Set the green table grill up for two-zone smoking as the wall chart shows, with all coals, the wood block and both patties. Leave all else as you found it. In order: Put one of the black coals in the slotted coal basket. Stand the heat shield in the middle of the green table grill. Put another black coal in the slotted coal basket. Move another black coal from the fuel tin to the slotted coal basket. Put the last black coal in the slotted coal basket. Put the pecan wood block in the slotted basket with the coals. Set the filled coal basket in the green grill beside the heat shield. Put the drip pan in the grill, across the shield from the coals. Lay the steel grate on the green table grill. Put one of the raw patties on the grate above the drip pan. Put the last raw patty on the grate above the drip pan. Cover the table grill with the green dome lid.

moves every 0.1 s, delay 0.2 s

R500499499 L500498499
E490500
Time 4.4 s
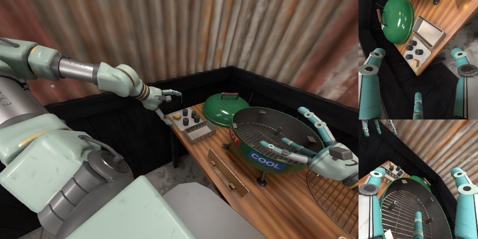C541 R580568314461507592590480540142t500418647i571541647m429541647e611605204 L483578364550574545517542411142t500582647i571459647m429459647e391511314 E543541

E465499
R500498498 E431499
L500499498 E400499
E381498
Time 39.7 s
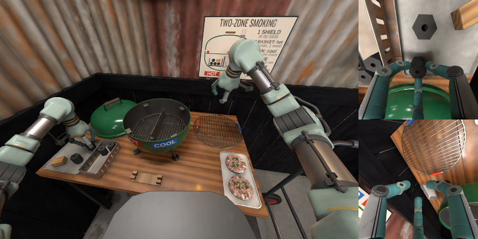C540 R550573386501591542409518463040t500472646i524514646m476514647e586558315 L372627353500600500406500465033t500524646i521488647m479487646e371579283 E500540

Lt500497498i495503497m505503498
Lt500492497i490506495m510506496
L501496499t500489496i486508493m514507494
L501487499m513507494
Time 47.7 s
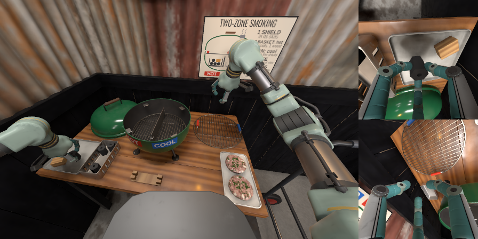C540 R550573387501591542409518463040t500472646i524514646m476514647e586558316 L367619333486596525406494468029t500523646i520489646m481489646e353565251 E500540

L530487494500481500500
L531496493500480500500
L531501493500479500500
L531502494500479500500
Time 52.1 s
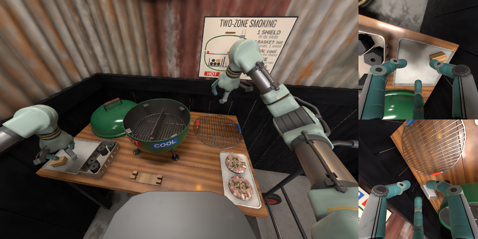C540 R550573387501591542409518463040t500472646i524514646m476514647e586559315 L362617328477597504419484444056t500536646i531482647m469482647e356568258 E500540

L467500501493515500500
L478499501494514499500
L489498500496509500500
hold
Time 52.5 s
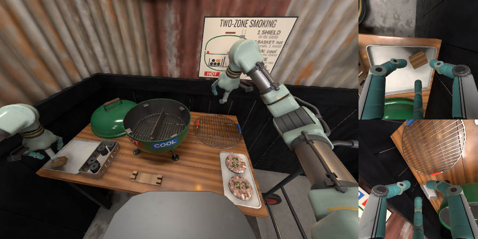C540 R550573387501591542409518463040t500472646i524514646m476514647e586559315 L346618329479598500410481461056t500536646i531482647m469482647e357569259 E500540

hold
hold
hold
hold
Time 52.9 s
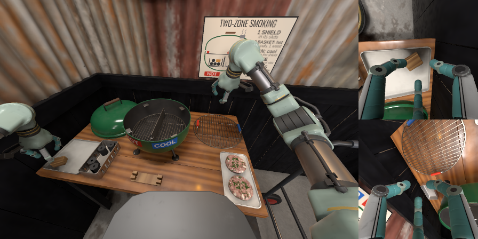C540 R550573387501591542409518463040t500472646i524514646m476514647e586559315 L344618329479598498408480467056t500536646i531482647m469482647e357569260 E500540

hold
L500506500500501500500
L500514501500502500500
L500521501500502500500
L500521501501502500500
L500521500
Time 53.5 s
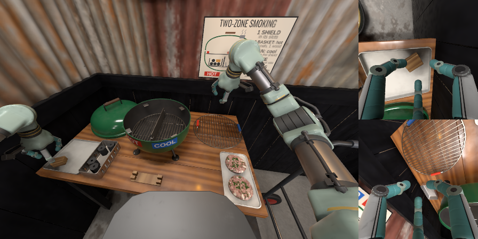C540 R550573387501591542409518463040t500472646i524514646m476514647e586559315 L344622330479598498407480469056t500536646i531482647m469482647e357572260 E500540

L501519499t500497501i496502500m504503500
L501516499t500496501m505503500
L501513499t500496500i496503500m505503499
L501508499t500494500i496503500m505503500
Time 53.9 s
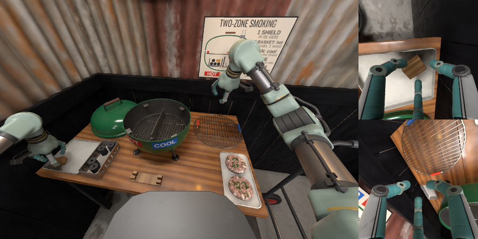C540 R550573387501591542409518463040t500472646i524514646m476514647e586559315 L344630330479598499407480470052t500534647i529483647m470483647e358575260 E500540

Lt500494500i495503500m505503500
Lt500495500i495502500
Lt500494500i499500500m501500500
Lt500497499i496502499m504502499
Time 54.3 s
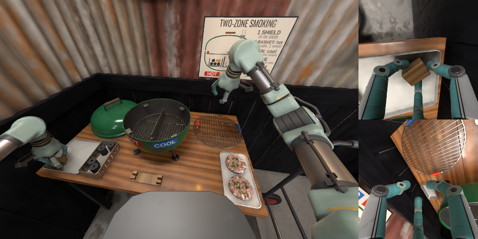C540 R550573387501591542409518463040t500472646i524514646m476514647e586559315 L344633330479598499407480470040t500527647i525486647m475486647e358576260 E500540

Lt500494497i491505496m510505496
Lt500491496i485508493m516509493
L501496499t500491496i484508493m516508493
L501485499
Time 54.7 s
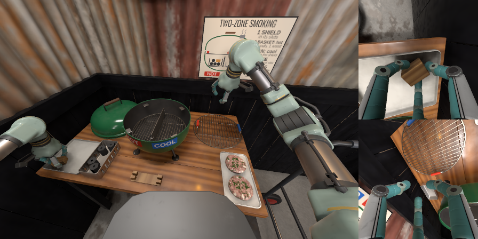C540 R550573387501591542409518463040t500472646i524514646m476514647e586559315 L343633330479598500407480470037t500524646i524487647m477487647e358576260 E500540

L501473499
L502460499m515506494
L506455499500501500500
L521460501500505500500
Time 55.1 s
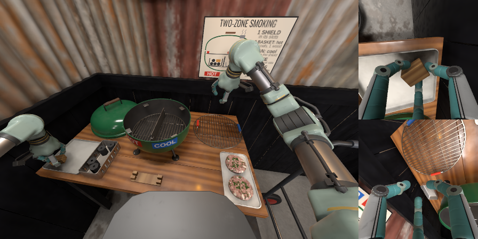C540 R550573387501591542409518463040t500472646i524514646m476514647e586559315 L344627330479598500407480470035t500524645i524487646m477488646e357573260 E500540

L537472502500509500500
L552487503499512500500
L558496503499513500500
L560501503500513500500e508510516
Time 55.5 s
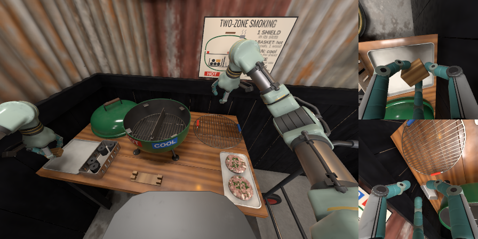C540 R550573387501591542409518463040t500472646i524514646m476514647e586559315 L352615331479598501405480477035t500523645i524487646m477488646e357569261 E500540

L560502503500514500500i484506494m516505494e510512519
L560502503500514499500e512512522
L560501503500514499500
L556501503500512500500
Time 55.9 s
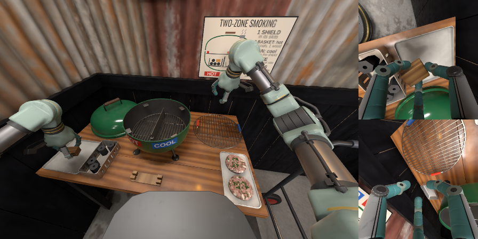C540 R550573387501591542409518463040t500472646i524514646m476514647e586558315 L375615332479598505402479494035t500523645i524487646m477488646e360572267 E500540

L551501503500511500500
L539500502500509500500
L528500501500506499500
L514499500500503499500
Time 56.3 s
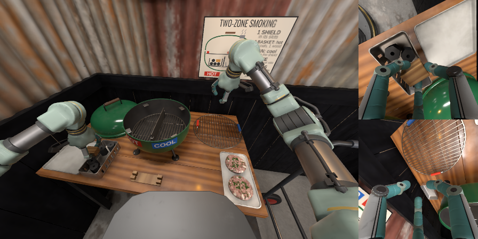C540 R550573387501591542409518463040t500472646i524514646m476514647e586559315 L395616334480598508403479510035t500523645i524487646m477487646e365574276 E500540

L506499499
Lt500493498i483505494m517505494
hold
hold
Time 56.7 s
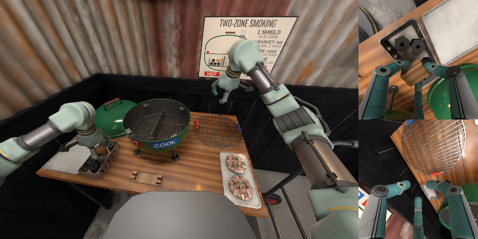C540 R550573387501591542409518463040t500472646i524514646m476514647e586559315 L400617334481598509403480514035t500523645i524487646m477487646e366574277 E500540

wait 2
L500506500
L500514501500500501500
L500520500e507520500
L501521500t500495498m517505493
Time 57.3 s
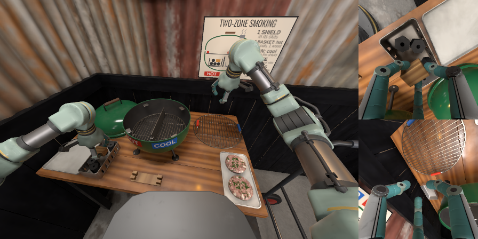C540 R550573387501591542409518463040t500472646i524514646m476514647e586559315 L400618335481598509403480513035t500523646i524486646m477487647e366576277 E500540

L501522499
L500521499
L500519499
L501516499t500496498i487504495m513504495
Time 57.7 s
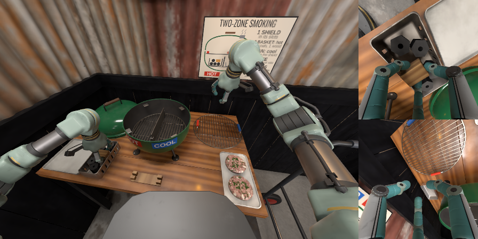C540 R550573387501591542409518463040t500472646i524514646m476514647e586559315 L400627335481598508403480514035t500523646i524486646m477487647e368583276 E500540

L501510499t500499500i496501499m504501499
Lt500501500i500499500m499500500
L501500499t500502500i501498500m498499500
Lt500503500i502498500m498498500
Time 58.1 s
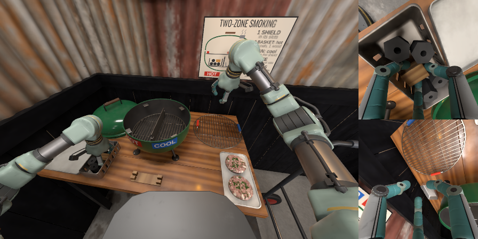C540 R550573387501591542409518463040t500472646i524514646m476514647e586559315 L399633335481598508403480514037t500524646i525486647m477487647e369586275 E500540

Lt500504500i503497500m497497500
Lt500506501i505496500m496496500
Lm495496500
Lt500504501i504497500
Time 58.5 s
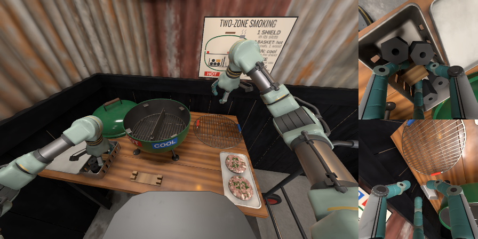C540 R550573387501591542409518463040t500472646i524514646m476514647e586559315 L399633335481598508403480514043t500528646i527485647m474486647e369586274 E500540

Lt500504500
Lt500505500
L501491499m498497500
L501479499t500506501i502497500m498496500
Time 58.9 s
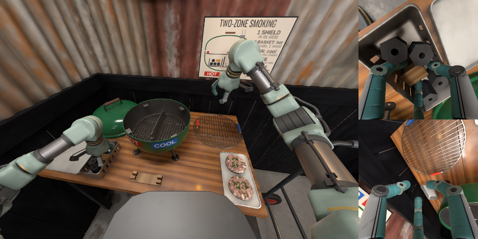C540 R550573387501591542409518463040t500472646i524514646m476514647e586559315 L400633335481598508403480514049t500530646i531483647m471485647e369586275 E500540

L502466499499500497500t500515500i509492499m490492499
L504457498496500492500t500518500i514491499m485491499
L506460497494500487500t500522500i519490500m481490500
L507468497494500485500t500522500i521489500m479489500
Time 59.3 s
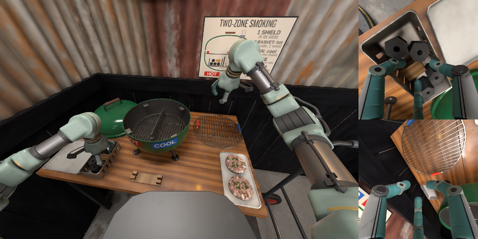C540 R550573387501591542409518463040t500472646i524514646m476514647e586559315 L400625335483598508403482514066t500541646i536478646m465479646e367579276 E500540

L506481498495500488500t500522500i523488500m478488500
Lt500524500i517490501m482490501
Lt500515500i513493499m486492499
hold
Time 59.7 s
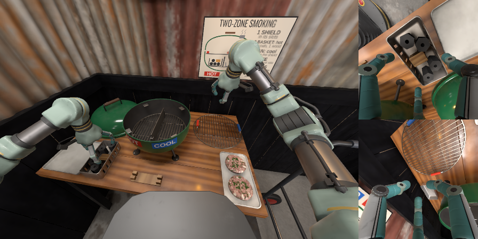C540 R550573387501591542409518463040t500472646i524514646m476514647e586559315 L403615334499600500401499514125t500570647i562464647m440465647e365573277 E500540

L501498499t500502500m497498500
Li501499500
hold
hold
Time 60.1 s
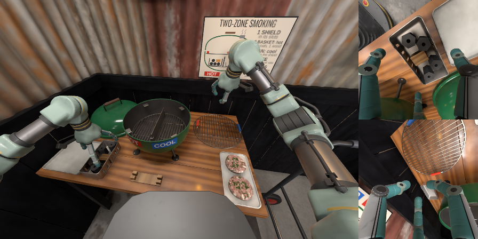C540 R550573387501591542409518463040t500472646i524514646m476514647e586559315 L403614334500600500401500514142t500582647i571459646m429459646e365573277 E500540

L501500499
L502506498500499500500e504510502
L503513498
L503519498500498500500
L502520499
